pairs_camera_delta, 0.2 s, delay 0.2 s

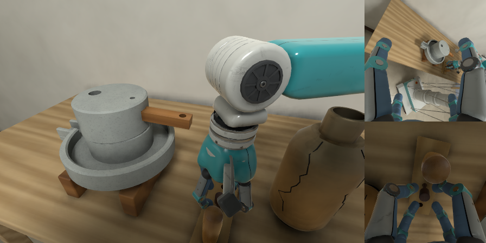R 65 128 303, 0 85 53, -54 -45 72, 35, tips 0 -23 123, 24 0 123, 0 25 122, -24 0 123. L -573 -142 6, 52 16 84, 32 -95 -3, 126, tips 0 73 123, 73 0 123, 0 -73 123, -73 0 123. Base. Head -18 32. Camera 337, 0 -85 -53

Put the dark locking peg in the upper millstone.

R: position x=+0 y=+1 z=+1 rotation rx=+0.1 ry=+0.0 rz=+0.1 grip=-6 thumb thumb_x=+0 thumb_y=+2 thumb_z=+0 index index_x=-3 index_y=+0 index_z=+0 middle middle_x=+0 middle_y=-4 middle_z=+1 ring ring_x=+4 ring_y=+0 ring_z=+0 | L: position x=+0 y=+0 z=+0 thumb thumb_x=+0 thumb_y=+0 thumb_z=+0 index index_x=+1 index_y=+0 index_z=+0 middle middle_x=+0 middle_y=+0 middle_z=+0 ring ring_x=+0 ring_y=+0 ring_z=-1 | base forward=+0 left=+0 turn_left=+0.0 | head pan=+0.1 tilt=+0.0
